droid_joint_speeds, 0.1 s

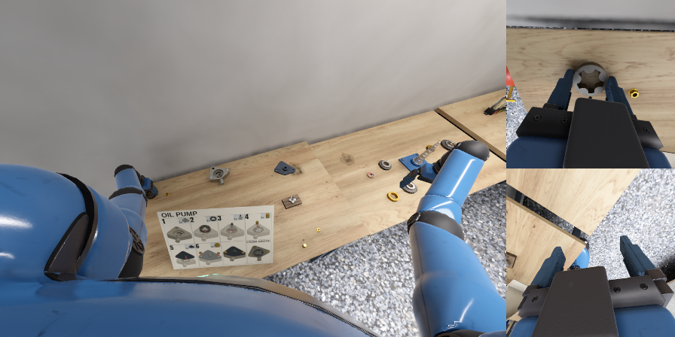R joints 29 50 50 0 -100 -19, 625 -512 246, 0 0 -100, -17 -99 0, 94. L joints 55 39 27 3 -62 -31, 410 663 20, 10 4 -99, 43 -90 0, 55. Torso joints 845. Base. Head 15 55. Camera 100 19 910, 55 15 -82, 26 -97 0

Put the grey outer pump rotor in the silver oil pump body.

[0.00, 0.00, 0.00, 0.00, 0.00, 0.00, 0.00, 0.00, -0.02, 0.06, 0.00, -0.04, 0.01, 0.56, 0.000, 0.000, 0.000, 0.00, 0.00, 0.00]
